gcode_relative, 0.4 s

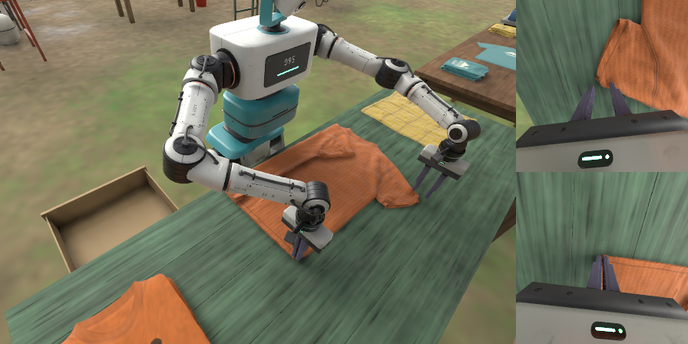R 493 -274 820, 0 0 -100, -100 2 0, 4. L 637 235 841, 1 0 -100, -100 2 -1, 36. Base. Camera 673 -648 1544, -49 51 -71, 69 73 4

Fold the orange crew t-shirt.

T1 G91 G1 X0.0 Y0.0 Z0.0 A0.0 B0.0 C0.0 S5.6
T2 G91 G1 X-4.9 Y-0.6 Z20.8
